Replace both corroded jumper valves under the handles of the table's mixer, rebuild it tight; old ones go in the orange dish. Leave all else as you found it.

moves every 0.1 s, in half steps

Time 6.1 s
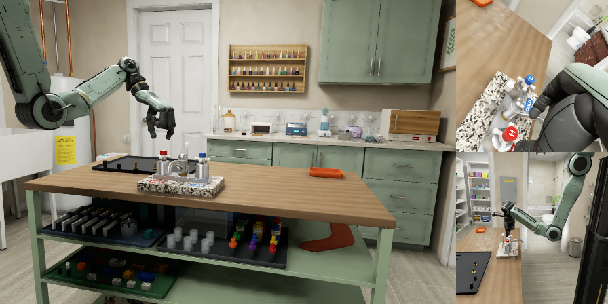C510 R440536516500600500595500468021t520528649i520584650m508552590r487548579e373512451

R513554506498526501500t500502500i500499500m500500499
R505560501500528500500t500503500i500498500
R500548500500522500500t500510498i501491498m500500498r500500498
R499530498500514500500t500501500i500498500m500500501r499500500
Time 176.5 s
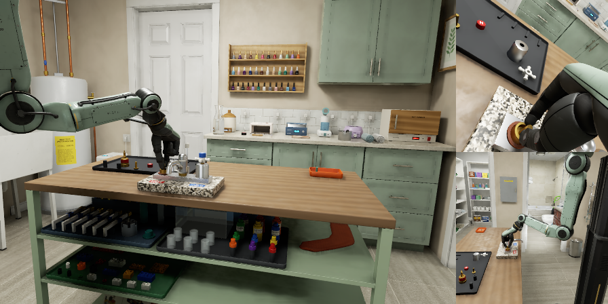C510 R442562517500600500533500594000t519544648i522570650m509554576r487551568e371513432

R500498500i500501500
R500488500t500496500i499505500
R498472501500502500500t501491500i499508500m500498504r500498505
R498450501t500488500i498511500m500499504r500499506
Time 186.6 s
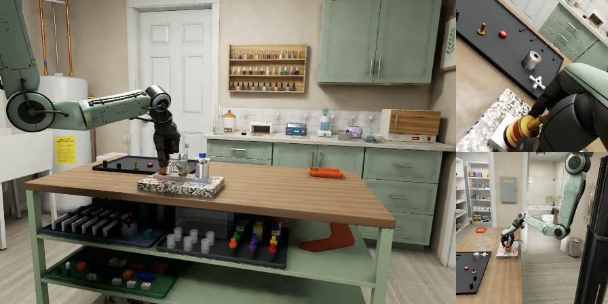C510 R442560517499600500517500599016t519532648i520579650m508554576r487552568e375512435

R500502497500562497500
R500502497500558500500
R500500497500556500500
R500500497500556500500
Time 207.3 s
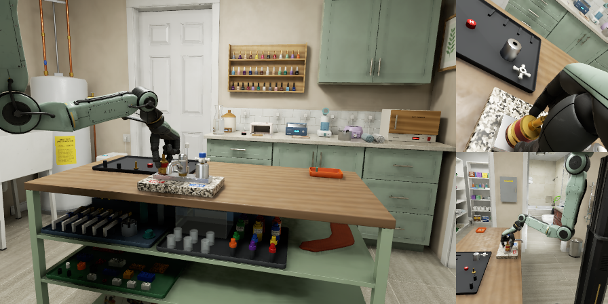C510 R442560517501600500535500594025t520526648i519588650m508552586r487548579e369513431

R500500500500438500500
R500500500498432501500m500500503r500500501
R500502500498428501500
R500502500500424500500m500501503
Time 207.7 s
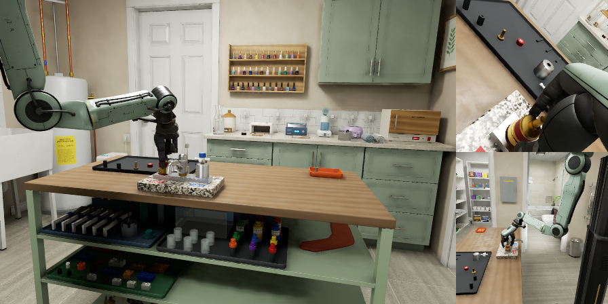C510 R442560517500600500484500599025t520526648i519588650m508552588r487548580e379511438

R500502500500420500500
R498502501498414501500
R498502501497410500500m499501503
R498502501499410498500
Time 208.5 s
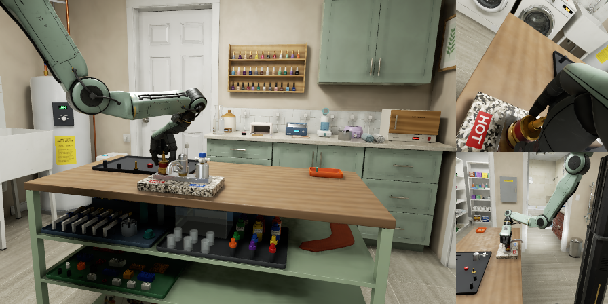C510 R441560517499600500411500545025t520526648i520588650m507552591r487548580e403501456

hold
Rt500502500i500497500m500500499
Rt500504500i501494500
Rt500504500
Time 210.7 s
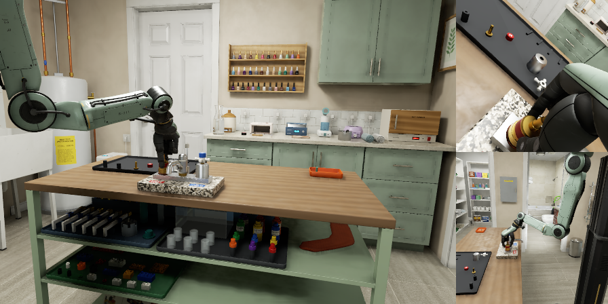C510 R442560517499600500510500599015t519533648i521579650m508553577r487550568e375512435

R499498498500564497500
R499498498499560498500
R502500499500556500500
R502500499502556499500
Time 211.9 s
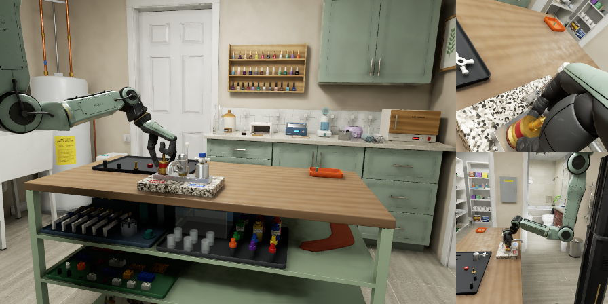C510 R442560517500600501596500528015t519532648i521579650m508554576r487551567e368513431

Rt502506499i501491498
Rt502505499i501493498
Rt500503499i500496499
R499500498500496500500t499501500i500499500
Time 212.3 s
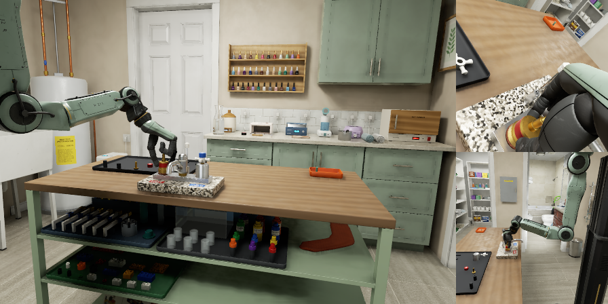C510 R442560517500600500596500528016t520531648i520579650m508554576r487551567e368513432

R499500498500492500500t499500500i500501500
R499500498500486500500
R500500500500474500500t500499500
R500500500500458500500i500501500
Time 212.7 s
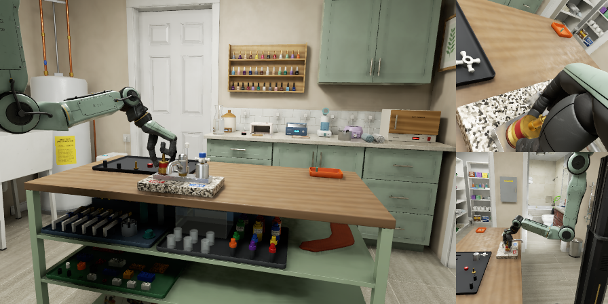C510 R442560517500600500592500539018t519530649i520581650m508554576r487551567e367513430

R500498500500448500500t500495500i499505500m500500501r500500501
R500498500500446500500t500494500i499507500m500499506r500498506
R500498500500446500500m500499507r500499506
R500500500502446499500t500499500i500502499m500500507r500499506
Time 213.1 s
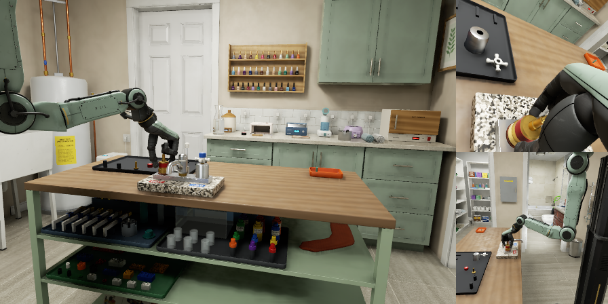C510 R441560517500600500569500572026t519525649i519588650m508553581r487550572e366513429

R500500500502444499500m499501506r500499506
R502500499500444500500i500499500m499501506r500499505
R503500500500444500500m500500506r500499504
R500500500500440500500m500500503
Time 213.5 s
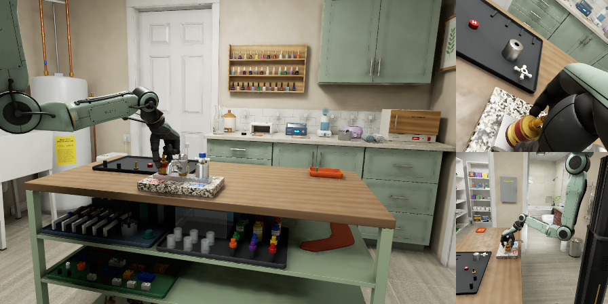C510 R442560517500600500533499594026t519525649i519588650m508553588r487549578e370513432

R500500500500434500500m500499502
R500502500498430501500
R500502500498426501500m500499502
R500500500500420500500
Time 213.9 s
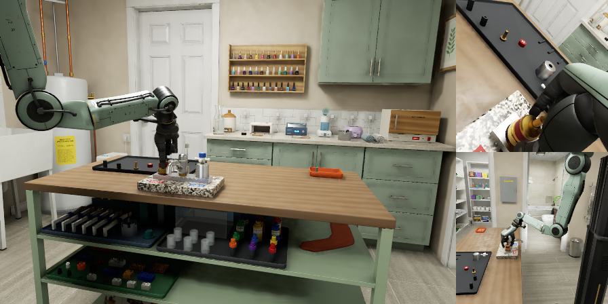C510 R442560517500600500481500598025t519525649i520588650m508552589r487548579e382511439

R498502501500416500500
R498502501497412500500
R498502501497410500500
R497500500500414500500
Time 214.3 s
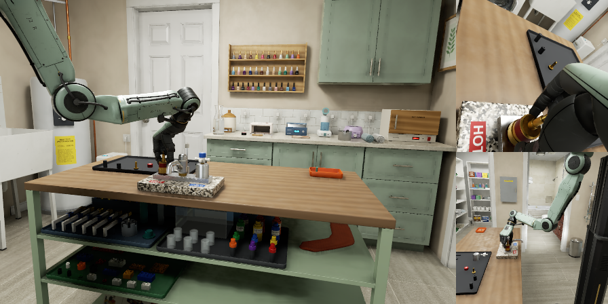C510 R442560517500600500424500566025t519525649i520587650m508552590r487548579e398505451

R497500500500444500500m500501501
hold
hold
R500498497
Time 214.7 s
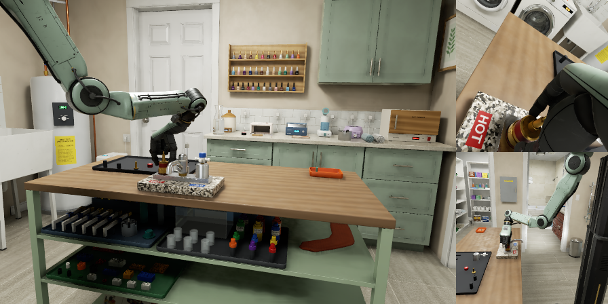C510 R441560517500600500411500545025t519525649i520588650m508552590r487548579e403501456

Rt500501500i500498500
Rt500504500i500494500m500500499
Rt500505500
Ri501494500
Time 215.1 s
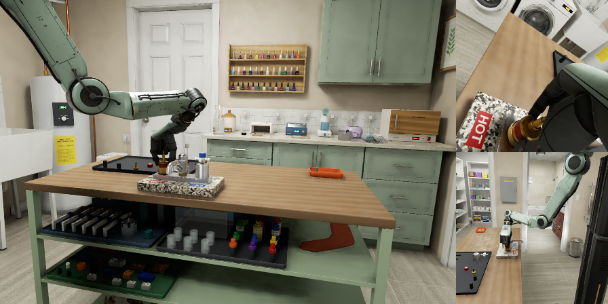C510 R442560517500600500411500545020t519529649i520583650m508553590r487548579e403501456

Rt500504500i501494500
Rt500504500i501494500
Rt500501500i500497499
Rt501506499i501492498m500500498r500500499
Rt501512497i502486496m500499496r500500496
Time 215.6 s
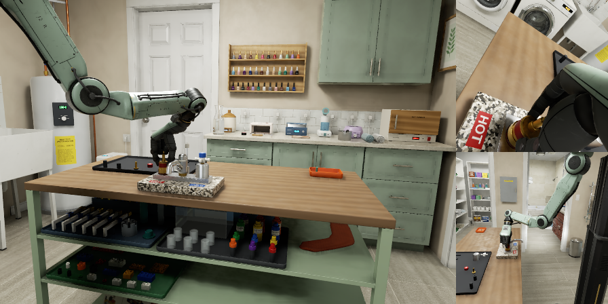C510 R441560517500600500411500545016t520531649i520580650m508553589r487549579e403501456

Rt501514496i502484495
R502500499500502500500t501515496i502483495m500500496r500500496
R502500499500518500500i502484496m500500496r500500497
R503500498502538499500m500500496r500500497
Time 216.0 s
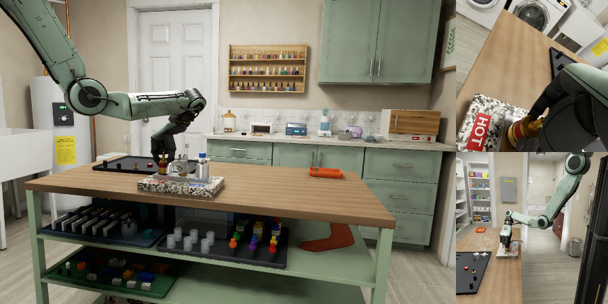C510 R441561517500600499413500550015t519532648i520579650m508553585r487549574e402502455

R500500497502558499500t501513497i502486496m500500496r500501497
R502500499500576500500t502514497i503483496m500500496r500501497
R502500499500584500500m500500496r500501497
R502500499502584499500m500500496r500501497
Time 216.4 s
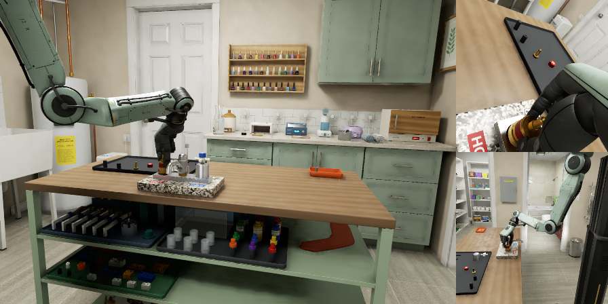C510 R442561517499600500456500590014t519532648i521579650m508553579r487550570e391508445

R500500497502582499500m500500497
R500500497500582497500
R499500498499576498500m500501498r500502499
R499500498500570500500
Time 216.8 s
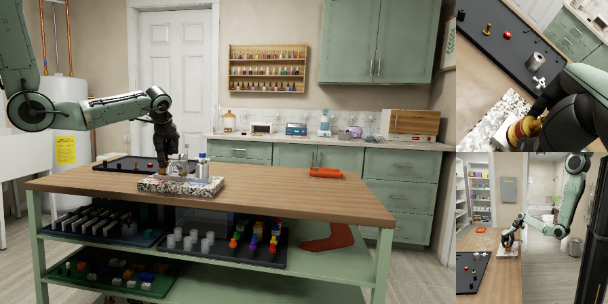C510 R442561517499600500513500599015t518533648i521579651m508553576r487551568e376512436

R502500499502564499500
R500500497500560497500
R499500498499558498500
R499500498499556498500
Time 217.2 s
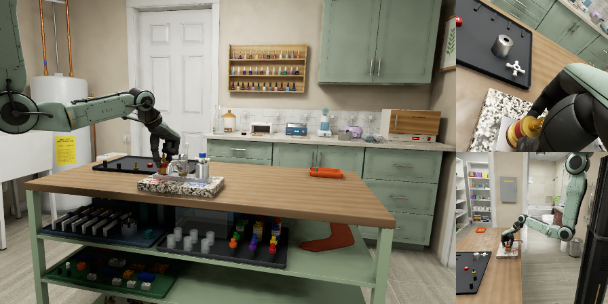C510 R442561517500600500555500584015t519532648i521579651m508554575r487552568e368513430

R499500498500556500500
R499500498500556500500
R499500498500554500500t503514497
R499500498499556498500
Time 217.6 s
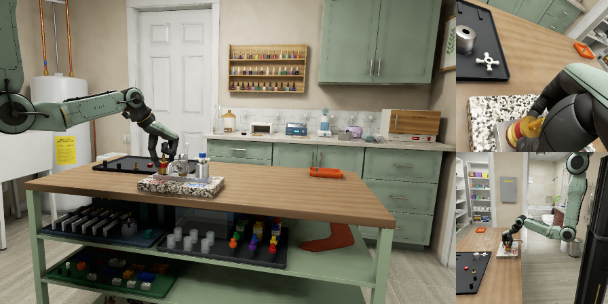C510 R442560517500600501584500555015t519533648i521579651m508554575r487552568e366513428

R500500500497558500500
R500500500498550501500
R500500500500528500500
Ri501485495
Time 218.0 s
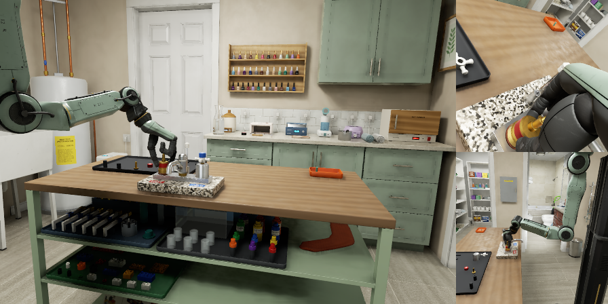C510 R442560517500600501596499528015t520532649i521579651m508554575r487552568e368513431

Rt502509498i500490497
Rt502507499i500492498
Rt501505499i501495499
Rt500501500i500498500
R499500498500494500500t499500500i501500500
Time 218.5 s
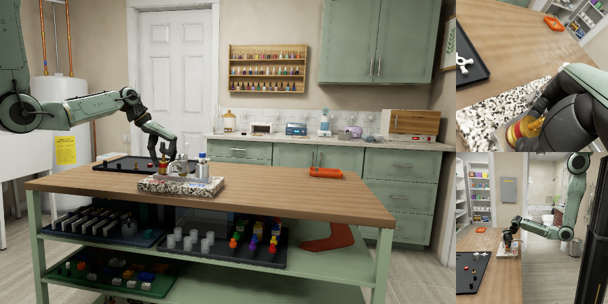C510 R442560517500600500596500528016t520531649i520580650m508554575r487552568e368513432

R499500498500488500500
R500500500500480500500t500499500i500500499
R500500500500464500500i499500500
R500500500500450500500t500496500i499503500
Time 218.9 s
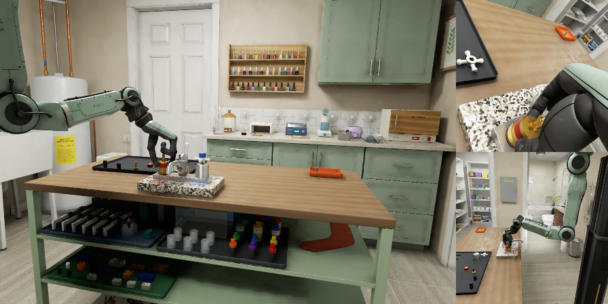C510 R442561517500600500590500544019t520530649i520582650m508554575r487552568e367513430

R500500500500446500500t500493500i499507500m500499505r500498504
R500500500502444499500t500495500i500507499m500499507r500497508
R500498500502444499500t500498500i500504500m500500507r500497508
R500500500500446500500i500500499m500500504r500499506
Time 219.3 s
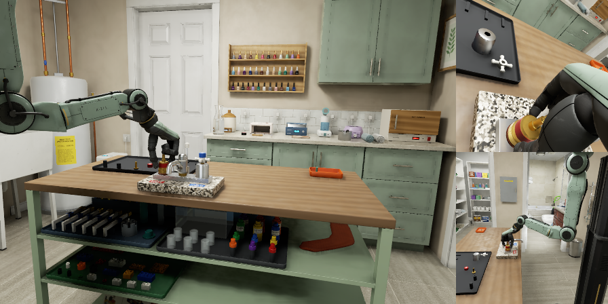C510 R442561517501600500564500577027t520525649i520589650m508553582r487549575e366513429

R502500499500446500500i500499500m500500508r500499504
R502500499500444500500i500499500m500500508r500500503
R500500500500440500500m500499506
R500500500500436500500m500500503r500500501
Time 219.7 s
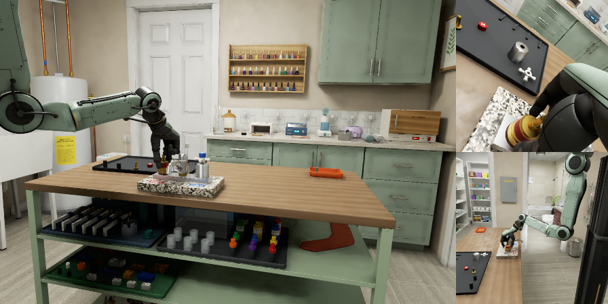C510 R442560517501600500531500595026t520525649i520588650m508552589r487549579e372513433

R500502500498432501500
R498502501498426501500
R498502501500422500500m499501501
R498502501500416500500
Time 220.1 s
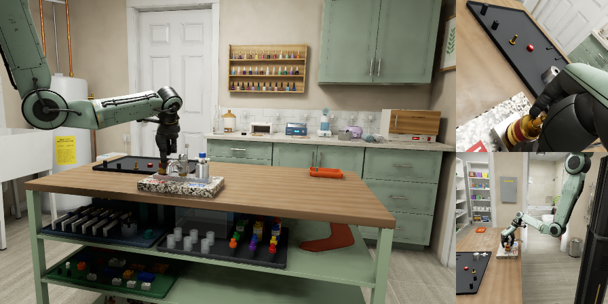C510 R442560517500600501471499596026t520525649i520588650m508552590r487548579e385510441

R498502501497412500500m499501500
R498500501497412500500
R497500500500412500500m500501501
R497500500500434500500
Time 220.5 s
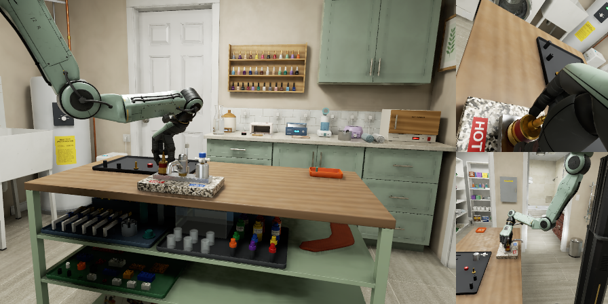C510 R442561517500600500422500563026t520525649i520588650m507552589r487548579e401503453

R499500498499470498500
hold
hold
Rt500501500m501500500
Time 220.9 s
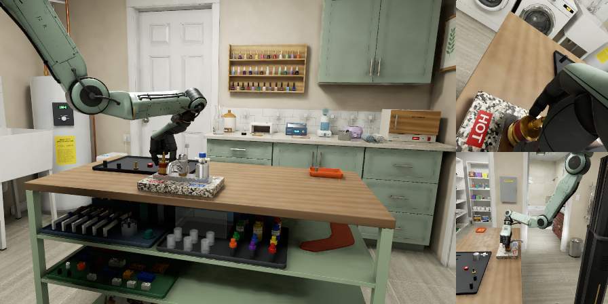C510 R442560517500600500410500544026t520525649i520588650m507553590r487548579e403501456

Rt500505500i500496500
R499500498500502500500t500506500i500495500
Rt499506500i500495500
Rt499505500i500495500
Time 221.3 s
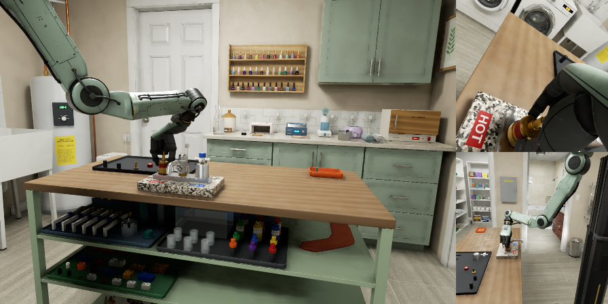C510 R442560517500600500411500545020t520530649i520584650m508553590r487548579e403501456

Rt500501500i501495500
Rt500500499i501495500
Rt500505499m499500499
Rt501511498i501492498m500500497r500500498
Rt501517496i501486496m500499496r500500496
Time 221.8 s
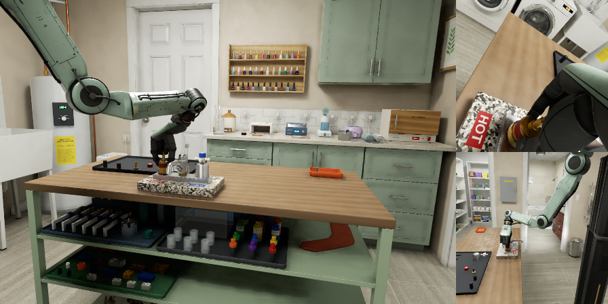C510 R441560517500600500411500545015t520532649i521580650m508553588r487548578e403501456

Rt501517496i502486496m500500496
R500500497500512500500t501518496i502485496m500500496r500500496
R502500499500532500500m500500496r500500497
R502500499502554499500m500500496r500500497
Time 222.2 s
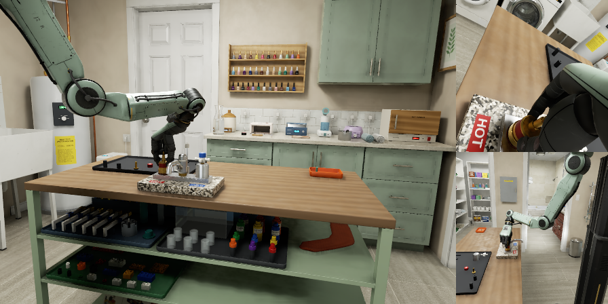C510 R442561517500600500419500558014t518533649i520580650m508553583r487549573e401503454

R500500500502572499500t503516496m500500496r500501497
R500500500500582500500
R500500500500584500500m500500496r500501497
R500500500502582499500
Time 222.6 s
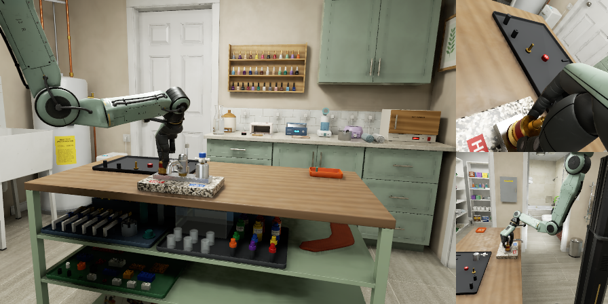C510 R442561517499600499466500594014t519533649i520580650m508553579r487550570e388509443

R500500500502582499500t503516496m500500497r500501497
R500500500500578497500m500501497
R500500500500570497500
R500500500502566499500r500501499
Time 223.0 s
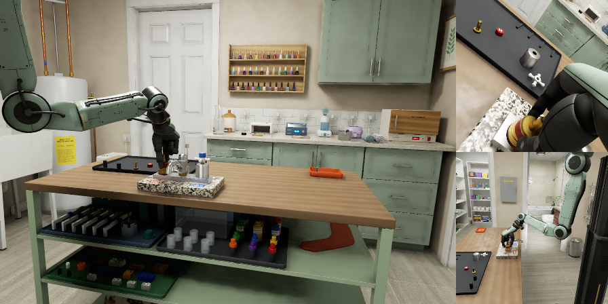C510 R442561517499600500521500598015t519533649i520580650m508554576r487551568e374512434

R502500499502562499500
R500500500499558498500
R500500500499556498500
R500500500502554499500
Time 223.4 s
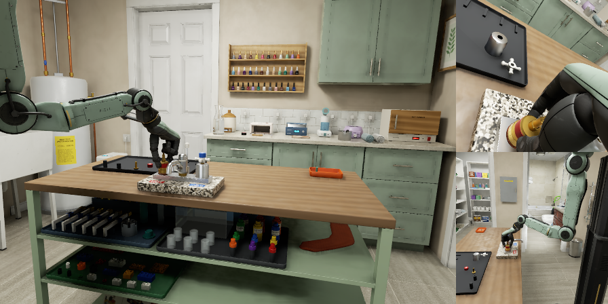C510 R442561517500600500557500582015t519533649i520580650m508554575r487551567e367513430

R500500500502554499500
R500500500500554500500
R500500500498556501500
R500502500498556501500
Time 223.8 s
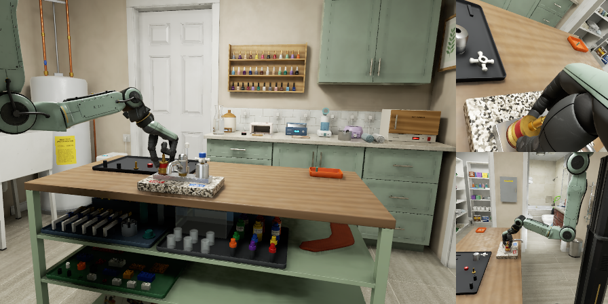C510 R442561517500600500585500552015t519533649i520580650m508554575r487551567e366513429

R500502500499554498500
R500500500499536498500
R500500500500514500500
Rt502514497i502487497
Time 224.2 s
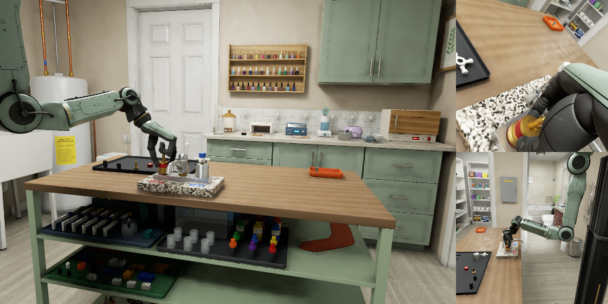C510 R442561517501600500596499528015t519533649i520580650m508554575r487551567e368513431

Rt502509498i501491498
Rt502506499i501494499
R502500499500498500500t500502500i500498500
R500502500498496501500t499500500i500499500
R500502500498490501500i500501500
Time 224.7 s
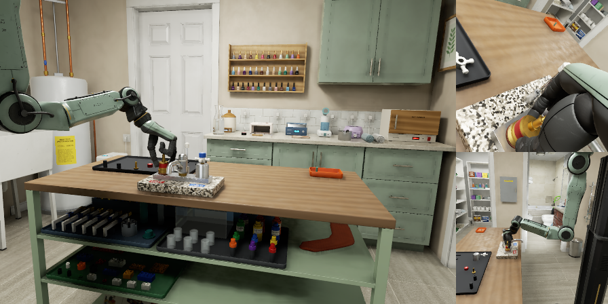C510 R442561517500600500596499529017t520532649i520581651m508554575r487551567e368513431

R500500500500482500500t500500499
R500500500502468499500t500499500i500501500
R502500499500454500500t500498500i500502500
R500500497500446500500t499493500i499506499m500499503r500499503
